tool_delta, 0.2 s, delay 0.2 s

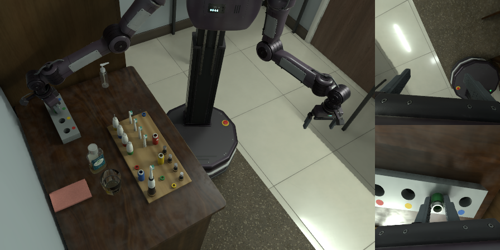R -509 1205 945, 12 99 10, -72 1 70, 25. L 661 1150 870, 0 100 0, -100 0 -4, 110. Base. Camera 1256, 6 80 59, 100 -7 0

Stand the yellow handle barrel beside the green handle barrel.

R500501501500500500515 L500501500
